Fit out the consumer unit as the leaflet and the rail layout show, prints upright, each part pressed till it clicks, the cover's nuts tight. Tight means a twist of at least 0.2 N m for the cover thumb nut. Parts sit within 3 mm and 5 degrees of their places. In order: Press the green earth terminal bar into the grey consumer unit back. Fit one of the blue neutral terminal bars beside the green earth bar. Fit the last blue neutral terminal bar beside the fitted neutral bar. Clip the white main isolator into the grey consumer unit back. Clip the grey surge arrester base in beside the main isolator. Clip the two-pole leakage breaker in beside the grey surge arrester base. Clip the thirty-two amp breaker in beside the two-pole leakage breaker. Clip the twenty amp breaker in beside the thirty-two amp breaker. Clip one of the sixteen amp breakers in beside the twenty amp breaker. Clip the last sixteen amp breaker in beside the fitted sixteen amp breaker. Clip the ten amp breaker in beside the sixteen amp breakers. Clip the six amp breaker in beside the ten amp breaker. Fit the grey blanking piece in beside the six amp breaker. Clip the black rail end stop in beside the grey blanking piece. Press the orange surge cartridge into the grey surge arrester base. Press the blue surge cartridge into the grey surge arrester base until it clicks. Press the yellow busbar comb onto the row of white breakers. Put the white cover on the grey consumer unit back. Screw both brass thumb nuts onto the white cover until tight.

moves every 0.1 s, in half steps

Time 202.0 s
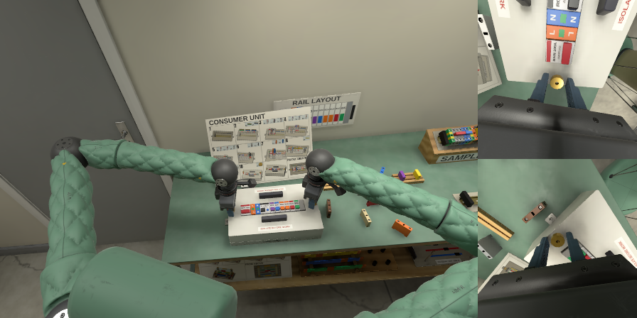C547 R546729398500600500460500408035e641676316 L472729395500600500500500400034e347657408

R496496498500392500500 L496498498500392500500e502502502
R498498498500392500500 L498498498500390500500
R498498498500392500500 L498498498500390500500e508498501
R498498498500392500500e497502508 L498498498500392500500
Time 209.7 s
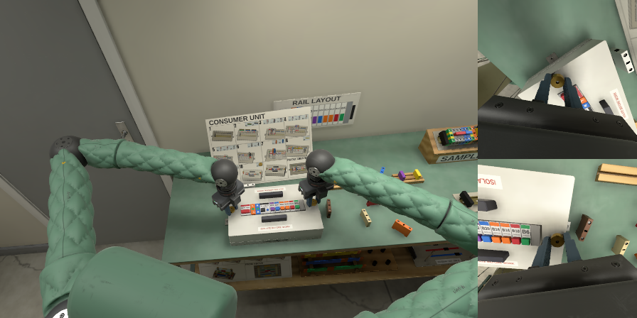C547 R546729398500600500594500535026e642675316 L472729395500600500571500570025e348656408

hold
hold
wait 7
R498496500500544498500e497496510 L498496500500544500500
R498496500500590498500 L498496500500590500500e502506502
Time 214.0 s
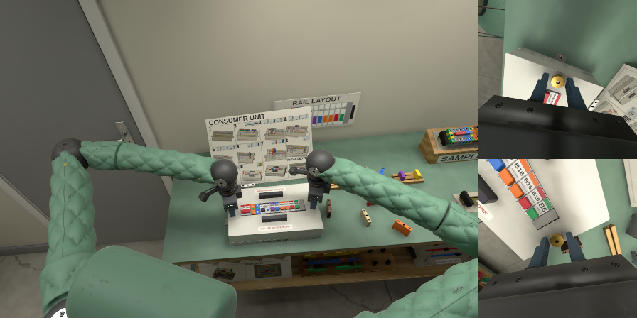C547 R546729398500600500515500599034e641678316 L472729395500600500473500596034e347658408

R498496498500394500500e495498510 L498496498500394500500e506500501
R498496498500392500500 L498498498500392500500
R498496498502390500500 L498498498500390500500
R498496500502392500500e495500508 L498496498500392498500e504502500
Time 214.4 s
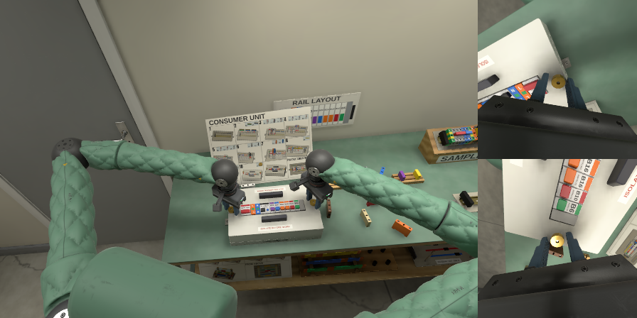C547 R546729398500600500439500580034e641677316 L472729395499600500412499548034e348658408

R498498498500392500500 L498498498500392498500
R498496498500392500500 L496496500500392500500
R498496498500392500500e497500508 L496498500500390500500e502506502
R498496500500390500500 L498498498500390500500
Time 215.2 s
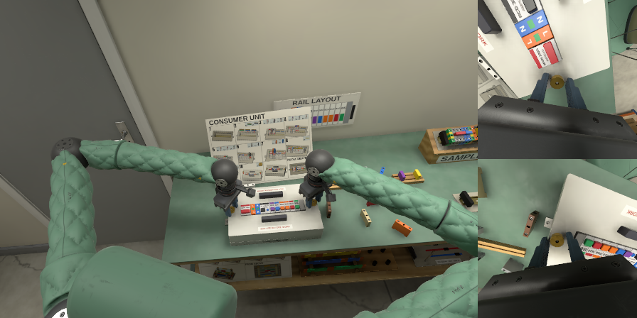C547 R546729398500600500422500438034e641676316 L472729395500600500454499411034e348657408

R498496498500390500500 L498496500502390500500
R498498498500392500500e495500510 L498498500502392500500e502502502
R498498500500388500500 L498498498500388500500
R498496498500390500500 L498496498500390498500
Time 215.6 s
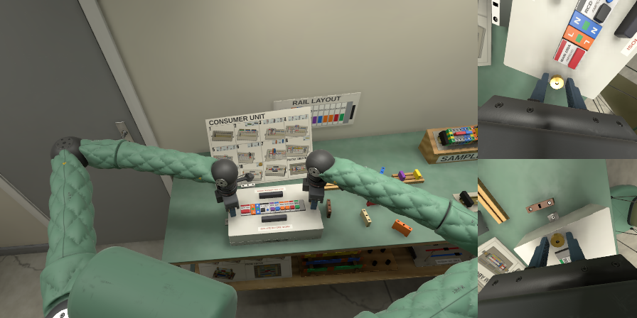C547 R546729398500600500493500400034e641675316 L472729395500600500534500406034e348657408

R498496498500394500500 L498498498500394500500e500504502
R498496498500390500500 L496498498500390500500
R498496498500390500500e497496508 L498496498502390500500
R496498498500392500500 L498498498502392500500e502502502
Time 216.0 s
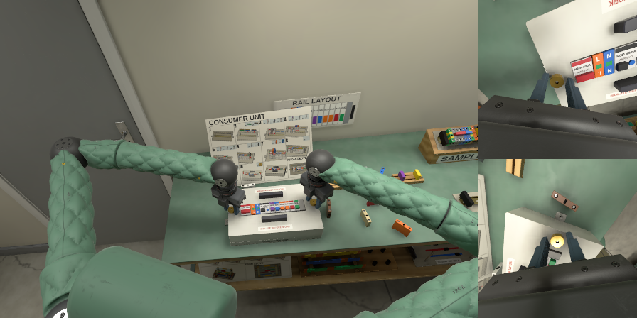C547 R546729398500600500567500425034e642675316 L472729395500600500591500459034e348657408

R496496500500392500500 L498498498500392500500
R498496500500390500500 L498498498500390500500e504500502
R498498498500392500500 L498498500500392500500
R498496498502390500500 L498496500500390500500
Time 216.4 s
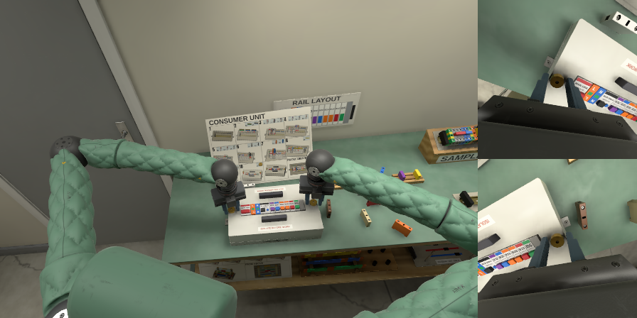C547 R546729398500600500600500495034e641675316 L472729395500600500593500537034e348656408

R498496498502410500466e497500508 L498498498500410500466e504502502
R498496498500454498500 L498498498500454500500
L498496498
R498498500500498500500
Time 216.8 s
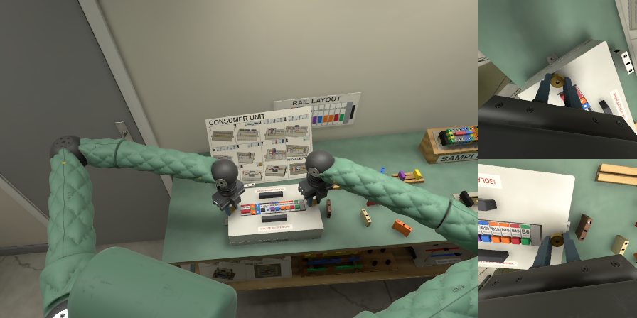C547 R546729398500600500593500536024e641674316 L471729395500600500570500571024e348655408

L498496498500500498500
hold
hold
hold
R498498500500546500500 L498496498500544500500
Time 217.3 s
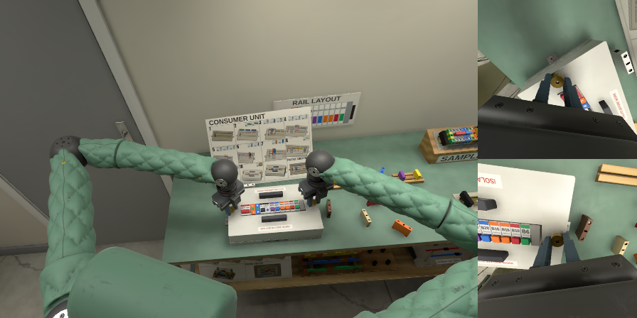C547 R546729398500600500593500536023e642674316 L471729395500600500570500571024e348655408

R498498500500590500500 L498496498500590500500
R498498500500610500500e497504508 L498496498500610500500e502506502
R498498500500612500500 L498496500500610500500
R498498500500610500500 L500496500500608500500e504504502
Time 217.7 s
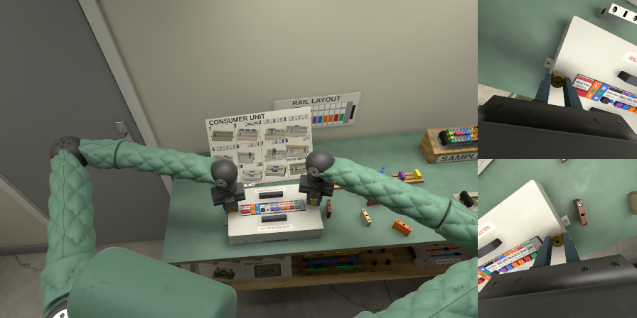C547 R546729398500600500597500476023e641675316 L471729395500600500599500517024e348656408

R498498500500612500500 L500496500500610500500
R498498500500610500500 L500496500500610500500
R498498500500610500500e497502508 L500496498500608500500e504506502
R498498500500610498500 L500496498500608500500
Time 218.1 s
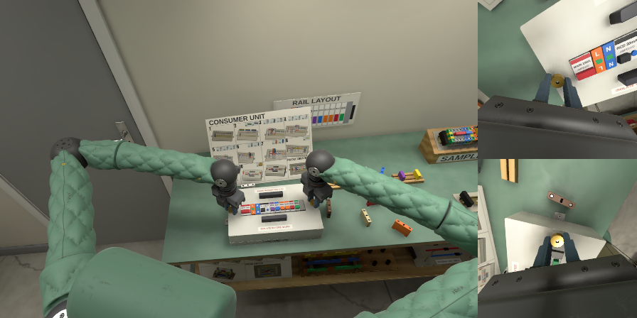C547 R546729398500600500549500413023e642675316 L471729395500600500580500440024e348657408

R498498500500610498500 L502496498500608500500e506502503
R498498500500610500500 L502496498500610500500
R498498500500608500500 L502496498500608498500
R498498500500608500500e495502508 L502496498498608498500e504508500
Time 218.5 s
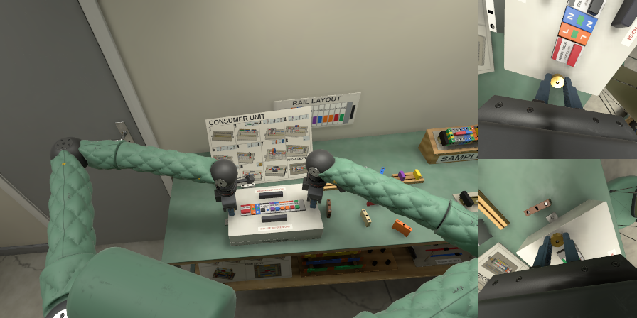C547 R546729398500600500463500407023e641676316 L471729395499600500504500400024e347657408

R498498500500612498500 L502496496498610500500
R498498500500610498500 L502496496498608500500
R498498500500612500500 L502496496498610498500e504508500
R498498500502610500500e495504510 L502496496498608500500
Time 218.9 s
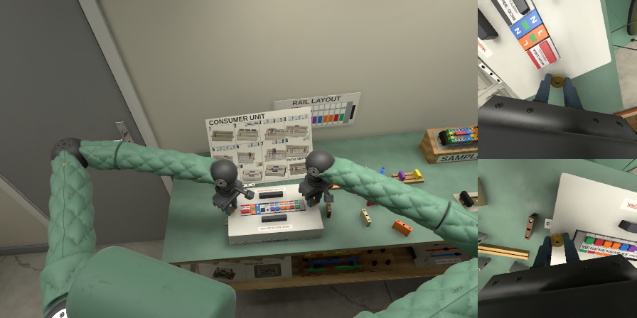C547 R546729398500600500407500463023e641677316 L471729395500600501430500428024e347657408

R498498500502610500500 L502496496498610500500
R498498500500610500500 L500496496498612500500e502508502
R498498500500610500500 L501496494498610500500
R498498500500610498500 L501496494498606500500
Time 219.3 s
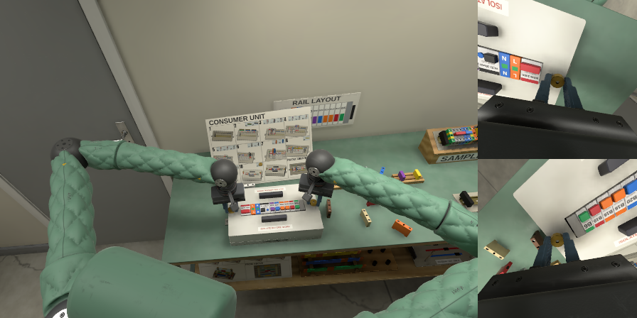C547 R546729398500600500409500542023e641677316 L471730396500600501400500501024e347658408

R498498500500610498500 L501496494498608500500e502508502
R498498500500608500500 L501496494498608500500
R498498500500608498500e497502508 L498496496500610500500e504502500
R498498500500610498500 L498496496500610500500
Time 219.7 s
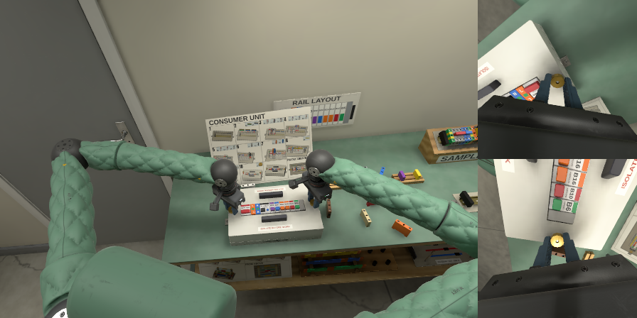C547 R546729398500600500467500594023e641677316 L472730395500600500431500573024e347658408

R498498500500612498500 L498496496500610502500
R498498500500610498511 L498496496500610502510e508504503
R498498498500578500500e493502511 L498496496500576500500
R498498500500536500500 L498496496500536500500
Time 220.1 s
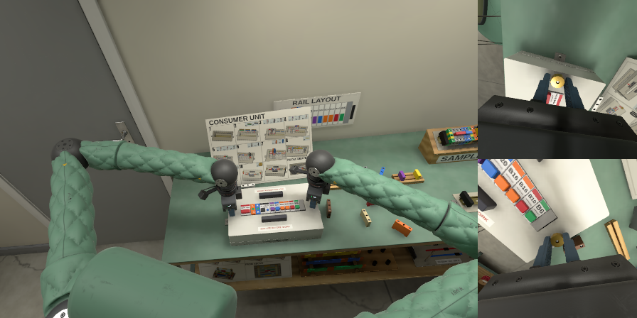C547 R546729398500600500538500593024e641678316 L472730395500600500496500600034e347658408

hold
L496500500500498500500
R498496498500468498500 L496498500500466500500
R496496498500424498500 L498498498500424500500
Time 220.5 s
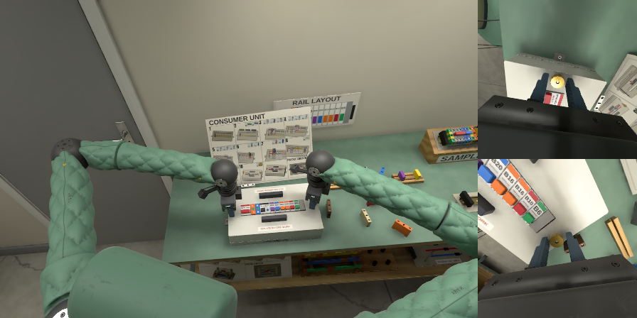C547 R546730398500600500533500594034e641678316 L471729395500600500491500600034e347658408

R496496498500398500500 L498498498500400500500e504506502
R498496498500392500500 L498498498500392500500
R498496498500394500500e495498508 L498496498500392500500e506502501
R498498498500392500500 L498498498500392500500
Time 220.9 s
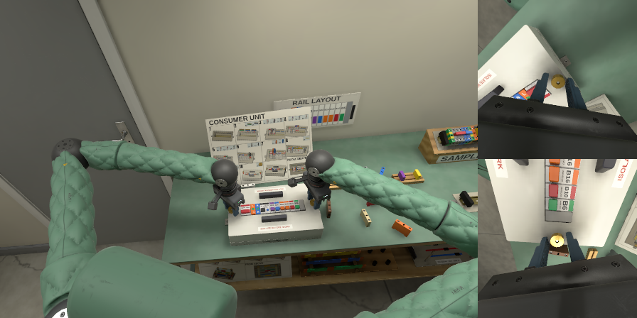C547 R546730398500600500457500590034e641677316 L472730395500600500424500565034e348658408

R498496498500392500500 L498498498500392500500e500502502
R498496498500390500500 L498498498500390500500
R496496500500392500500 L498496500500392500500
R496498500500390500500e495500510 L498498500500390500500e504502500
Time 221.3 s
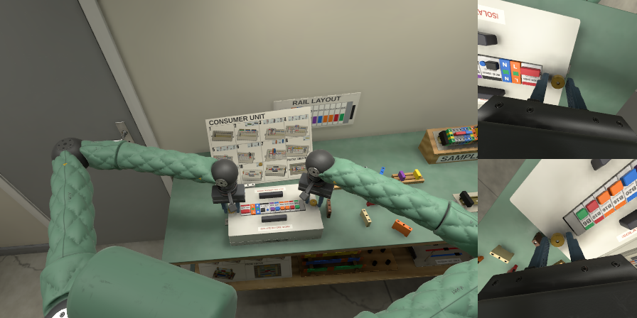C547 R546729398500600500405500532034e641677316 L472729395500600500400500490034e348658408

R498498498500390500500 L498498498502390500500
R498496498500392500500 L498496498502392500500
R498496498500390500500e497498506 L498496498500390498500e498504500
R498496498500394500500 L496498498500392498500
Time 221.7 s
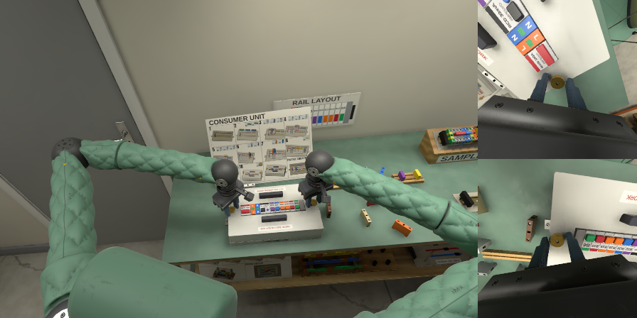C547 R546730398500600500411500454034e641676316 L472729395500600500439500421034e348657408

R498496498500392500500 L496498498500392500500
R498498498500390500500 L498498498500392500500e504506502
R498496500500390500500 L498498500500390500500
R498496500500390500500e497498510 L498498498500390500500e502502502
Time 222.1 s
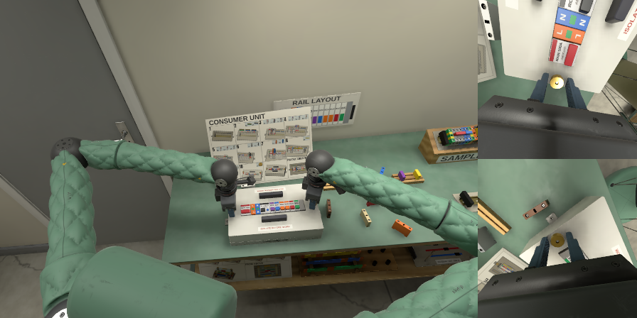C547 R546729398500600500472500404034e641676316 L472729395500600500514500401034e347657408

R496498498500392500500 L498498498500392500500
R498496498500392500500 L498496498500392500500e508498501
R498496498500390500500e500500504 L498496498500390500500
R498496498500392500500 L498496498502392500500
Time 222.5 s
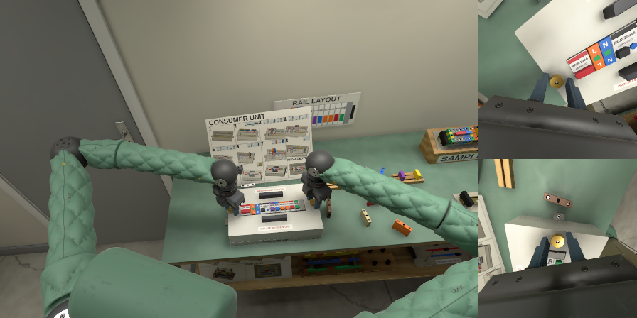C547 R546730398500600500549500413034e641676316 L472730395500600500580500441034e348656408

R498496498500390500500 L498496498500390500500
R496498498500390500500e495502510 L498500498500390500500
R498496500500390500500 L498498500500390500500
R498496500500390500500 L498498500500390500500e502504502
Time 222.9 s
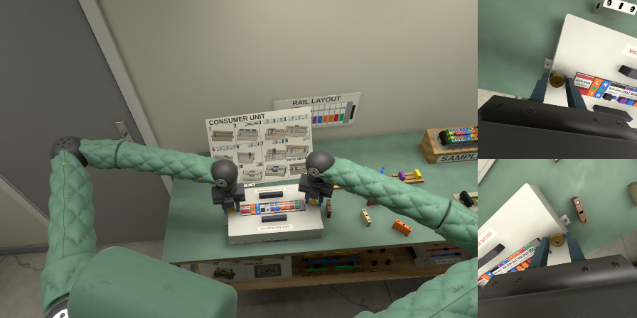C547 R546729398500600500597500476034e641675316 L472729395500600500598500518034e348656408

R498498498500392500500 L498498498500392500500
R496498498500412500466 L498496498500412500466
R498498498500454500500 L498498498500454500500e506498501
Re497496508
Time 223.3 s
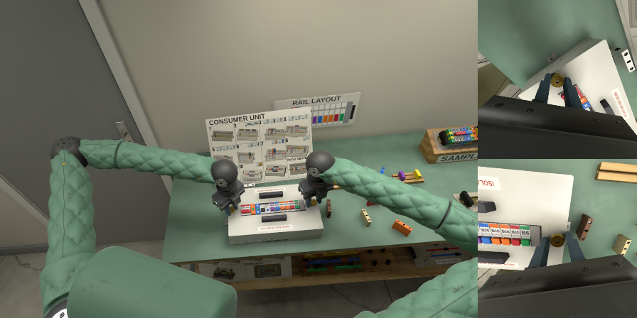C547 R546730398500600500594500535030e642675316 L472729395500600500571500571025e348656408

hold
hold
hold
hold
hold
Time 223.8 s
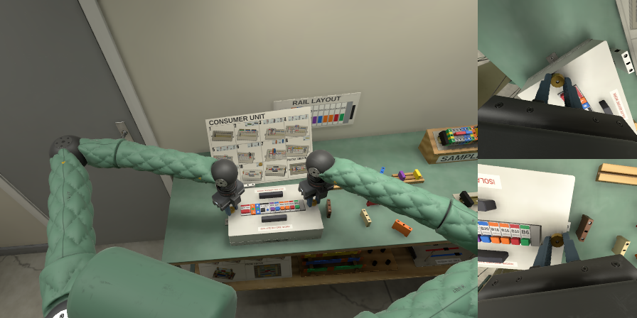C547 R546730398499600500593501536023e642674316 L472729395500600500570500571025e348655408

R498496500500546498500 L498498500500544500500
R498496500500590498500 L498498500500590500500
R498496500500608500500 L498498500500608500500
R498496500500612500500e495504508 L498498500500610500500e502510502
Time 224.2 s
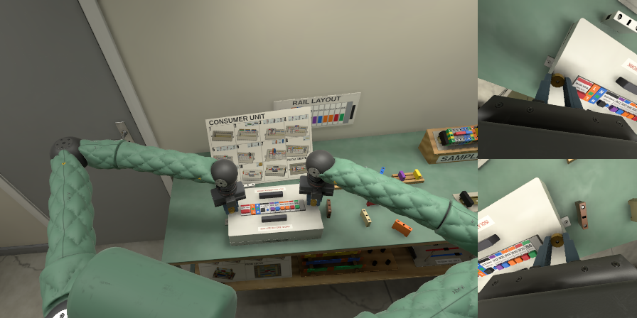C547 R546730398500600500597500474023e642675316 L471729395500600500598500518025e348656408

R498496498500610498500 L500498500500610500500
R498496500500610498500 L500498500500610500500e504504502
R498496500500608500500 L500498500500608498500
R498496500500612500500e495502510 L500498500500612498500e504504500
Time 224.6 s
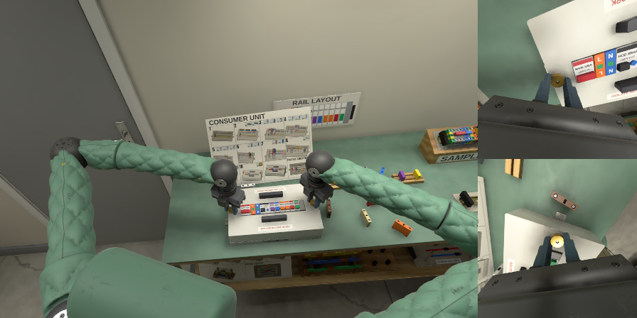C547 R546730398500600500548500412023e642676316 L471730395500600500582500442025e347657408

R498496500500612500500 L502498500500612498500
R498496500500610500500 L502498500500610498500
R498496500500610500500e495504508 L502498498500610498500e506508501
R498496500500608500500 L502498498500610500500
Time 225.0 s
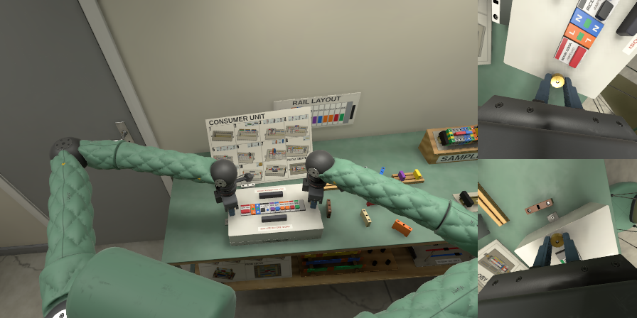C547 R546730398500600500469500405023e642676316 L471730395500600500515500401025e347657408

R498496500500608500500 L502498498500610500500
R498496500500610500500e495502512 L504498496498610498500e502510502
R498496500500610500500 L502498496498610498500
R498496500500612500500 L502498496498612498500
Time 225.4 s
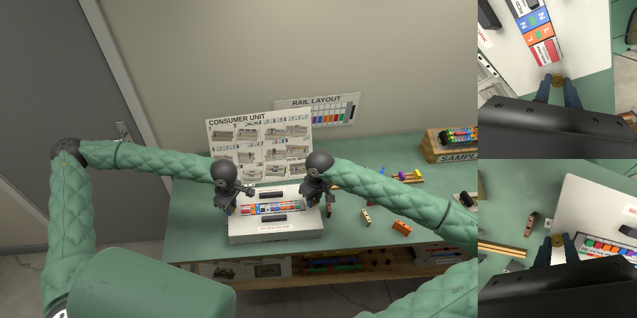C547 R546730398500600500410500457023e641676316 L471730396500600501440500420025e347657408

R498496500500608500500 L503498494498610500500e506504503
R498496500500610500500 L503498494498612500500
R498496500500610500500e497506508 L503498494498610500500
R498496500500610500500 L501498494498610500500
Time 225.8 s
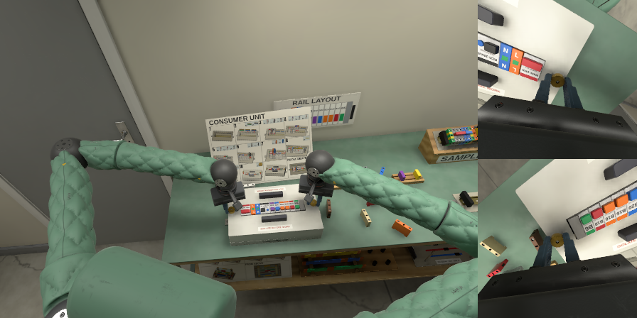C547 R546730398500600500403500525023e641677316 L471730396500600501403500477025e347657408

R498496500500612500500 L501498494498612500500
R498496500500602500500e495500512 L501498494498604500500e504506502
R498496500500568500500 L500498496500570500500
R498496500500530500500
